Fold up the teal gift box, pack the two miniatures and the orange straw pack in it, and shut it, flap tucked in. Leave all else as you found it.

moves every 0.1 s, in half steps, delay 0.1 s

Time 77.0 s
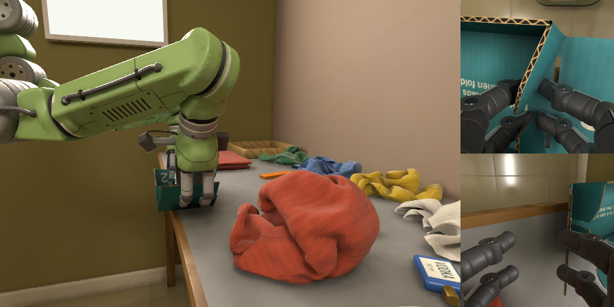C509 R481541381485583554477444579037t518473647i518527647m482527646r482473646e415503355 L458559462499594467468531589000t518506645i518493646m482493646r482505644e384505464

hold
hold
hold
R500512506
R498522513
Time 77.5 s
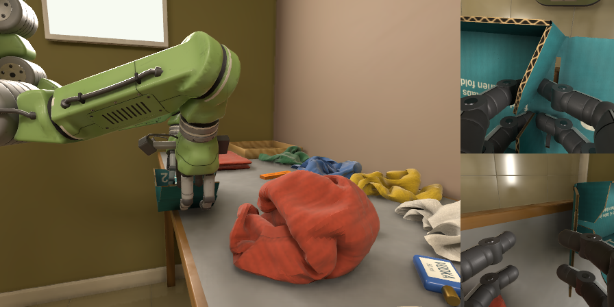C509 R481542381485583554477444580037t518473647i518527647m482527646r482473646e415503355 L458559462499594467468531589000t518506645i518493646m482493646r482505644e384505464

R494512526
R488494542
R483482557
R482478565
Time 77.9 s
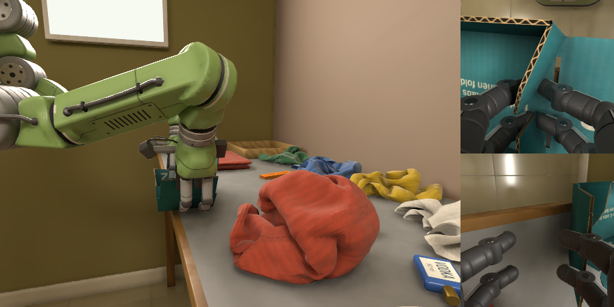C509 R479543386485583554477444580037t518473647i518527646m482527646r482473646e414506357 L458559462499595467468531590000t518506645i518493646m482493646r482505644e384505464

R482482571
R481490574
R481500574
R480508572497500500500
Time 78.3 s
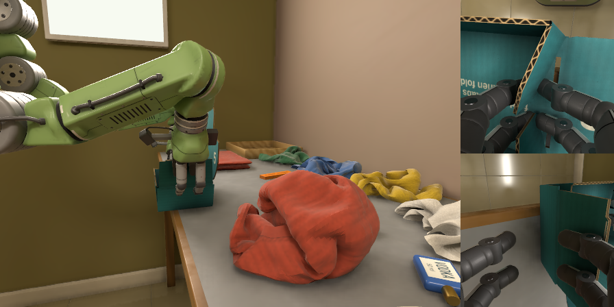C509 R475540400485583553477445580037t518473647i518527646m482527646r482473646e411507362 L458559462499594467468531589000t518506645i518493646m482493646r482505644e384505464

R482518568493500498500
R484526561489500496500
R488524544483500496500i500502501m500502501
R492518528479500494500
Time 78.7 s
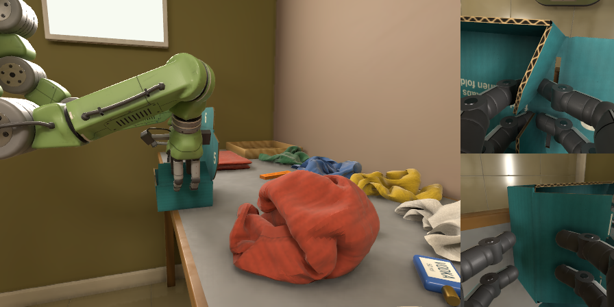C509 R471543414486586549476449582035t518473647i518525646m482525646r482473646e408510367 L458559462499595467468530590000t518506645i518493646m482493646r482505644e384505464

R496514517472500492500i500503501m500503501
R498512513465500490500i500502501
R499510508463500490500i500502501
R499508508463500490500m500502501
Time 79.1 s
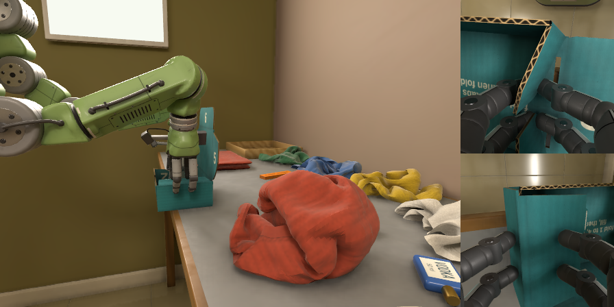C509 R470546418491595531473467591038t518473647i518527647m482527647r482473646e407509372 L458559462499594467468531589000t518506645i518493646m482493646r482505644e384505464

R498508507463500490500m500501500
R500510506464500489500m500499500
R500510506465500490500
R500512506464500489500i500499500
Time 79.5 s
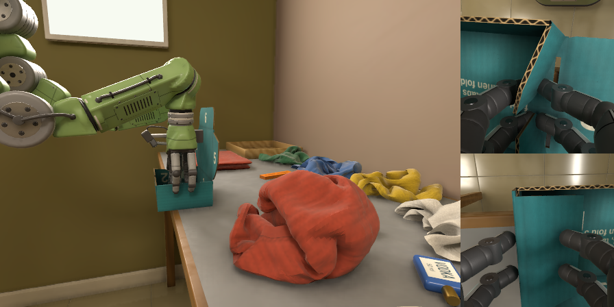C509 R470548418499600505472495596039t518473647i518528647m482528647r482473646e407506378 L458559462499594467468531589000t518506645i518493646m482493646r482505644e384505464

R500512506463500490500
R501512504464500491500t500503500i500496500m500497500r500503500
R501510504468500490500t500505500i500499499m500499500r500505500
R501510502475500492500t501500500
